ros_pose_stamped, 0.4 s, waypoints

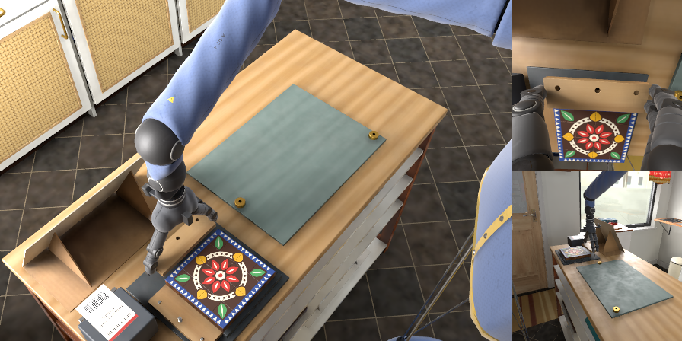R 759 34 70, 0 -1 -100, -37 -93 1, 152, tips 0 -96 174, 15 97 174, -15 97 175. Base. Camera 396 609 1189, 18 -58 -79, -95 -31 1
pose: {position: {x: 0.7589, y: 0.0337, z: 0.0700}, orientation: {x: 0.982, y: -0.189, z: 0.003, w: 0.006}}
gripper: {position: 0.1523}
thumb: {thumb_x: 0.0000, thumb_y: -0.0962, thumb_z: 0.1741}
index: {index_x: 0.0152, index_y: 0.0968, index_z: 0.1742}
middle: {middle_x: -0.0152, middle_y: 0.0967, middle_z: 0.1745}
base: {forward: 0.0000, left: 0.0000, turn_left: 0.000}

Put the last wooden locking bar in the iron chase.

pose: {position: {x: 0.7598, y: 0.0323, z: 0.0652}, orientation: {x: 0.982, y: -0.189, z: 0.003, w: 0.006}}
thumb: {thumb_x: 0.0000, thumb_y: -0.0623, thumb_z: 0.1845}
index: {index_x: 0.0152, index_y: 0.0728, index_z: 0.1822}
middle: {middle_x: -0.0152, middle_y: 0.0677, middle_z: 0.1835}
